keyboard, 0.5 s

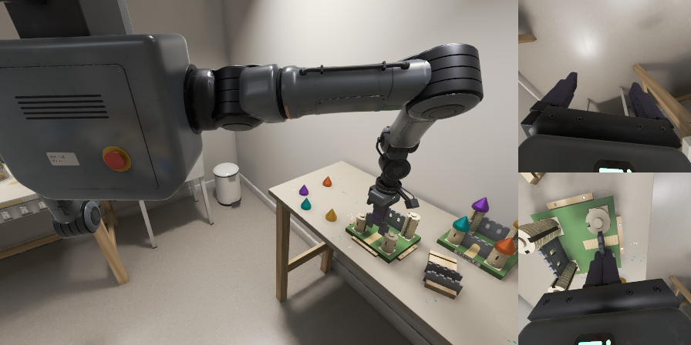R 372 554 610, 0 100 1, -85 0 -52, 5. L -618 640 892, 0 100 0, -100 0 5, 94. Base. Camera 1515, -2 51 86, 100 3 0

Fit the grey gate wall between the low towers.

R> f36 x5
